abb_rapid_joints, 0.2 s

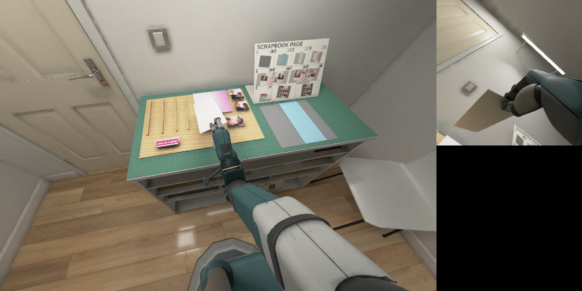R joints -93 20 129 -82 0, 18 590 196, -4 97 -24, -1 24 97, 0, tips 14 39 124, 22 48 125, 4 53 125. Torso joints 485. Base. Head 77 55. Camera -44 244 576, 13 56 -82, 98 -22 0
MoveAbsJ [-92.7,20.0,129.5,-82.4,0.0], vmax, fine, tool0;
g_MoveTo 0.0;
Set_thumb [14.1,39.4,124.0];
Set_index [21.6,48.2,124.9];
Set_middle [4.2,53.3,124.8];
Set_torso [485.2];
Set_base [0.0,0.0,0.0];
Set_head [77.3,55.0];

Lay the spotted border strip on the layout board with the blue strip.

MoveAbsJ [-92.7,20.0,129.5,-82.4,-0.1], vmax, fine, tool0;
Set_thumb [18.9,58.6,116.1];
Set_index [19.5,36.0,120.3];
Set_middle [4.5,47.4,121.8];
Set_base [56.0,0.0,0.0];
